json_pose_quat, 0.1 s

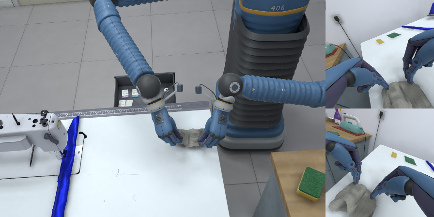R 705 -441 150, 0 44 -90, 100 0 0, 0, tips 16 32 144, 15 44 142, 6 36 77, -9 33 62. L 715 -363 150, 3 -44 -90, -100 -7 0, 0, tips 17 -34 144, 15 -47 143, 6 -35 81, -9 -32 71. Camera 1383 -429 1148, -64 -6 -77, -3 100 -5
{"right": {"position": [0.705, -0.441, 0.150], "rotation": [0.161, -0.689, -0.689, -0.159], "gripper": 0.000, "thumb": [0.016, 0.032, 0.144], "index": [0.015, 0.044, 0.142], "middle": [0.006, 0.036, 0.077], "ring": [-0.009, 0.033, 0.062]}, "left": {"position": [0.715, -0.363, 0.150], "rotation": [0.153, 0.714, -0.663, 0.163], "gripper": 0.000, "thumb": [0.017, -0.034, 0.144], "index": [0.015, -0.047, 0.143], "middle": [0.006, -0.035, 0.081], "ring": [-0.009, -0.032, 0.071]}}

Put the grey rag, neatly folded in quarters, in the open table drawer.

{"right": {"position": [0.705, -0.441, 0.149], "gripper": 0.001, "thumb": [0.015, 0.033, 0.144], "index": [0.015, 0.045, 0.141], "middle": [0.006, 0.036, 0.075]}, "left": {"thumb": [0.015, -0.036, 0.144], "index": [0.015, -0.044, 0.141], "middle": [0.006, -0.034, 0.079], "ring": [-0.009, -0.032, 0.069]}}
